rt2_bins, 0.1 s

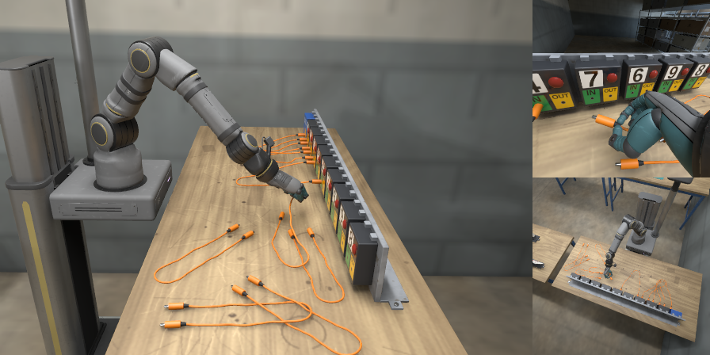R 568 -123 918, 31 52 -79, 78 -62 -10, 0, tips 15 28 90, 16 43 92, 5 37 57. Base. Camera 444 -1153 1422, 3 92 -40, 100 -3 3

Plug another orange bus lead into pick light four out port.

0 127 134 128 130 130 110 255 128 128 128 128 128 128 128 128 128 128 128 128
